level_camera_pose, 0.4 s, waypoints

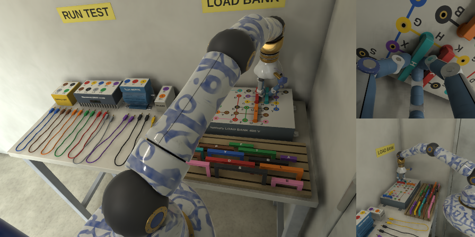R 235 580 716, 1 100 2, -96 0 26, 4, tips 0 -15 145, 4 6 146, -5 6 144. Base. Camera 645, -12 67 73, 99 17 0
R559645429501600502404500526004t500500500i500500500m500500500 B500500500

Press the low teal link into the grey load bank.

R559645429501600502404500526003t500498500i501501500m499500501
